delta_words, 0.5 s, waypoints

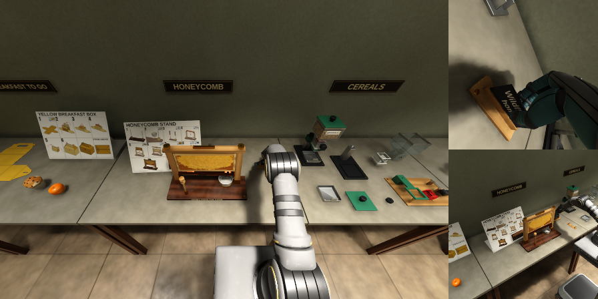R 268 732 628, 34 94 0, 0 0 100, 7, tips 13 28 104, 20 48 106, 6 48 106. Base. Head 0 45. Camera 783, 0 71 71, 100 0 0

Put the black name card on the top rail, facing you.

R right 0 close 7t500510498i499491499m499491498 B500500500 E500500
